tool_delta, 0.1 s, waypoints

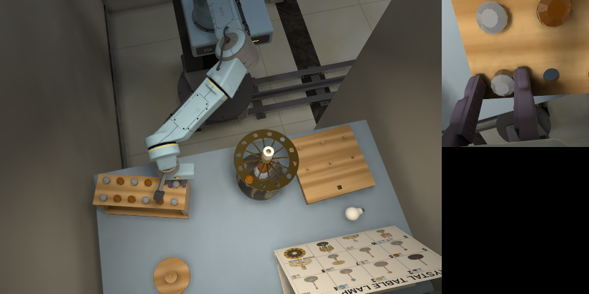R -172 1043 265, 1 95 -30, -100 0 -3, 31. Base. Camera 1947, -2 94 35, 100 2 0

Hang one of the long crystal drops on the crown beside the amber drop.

R500501500500500500469 B500500500
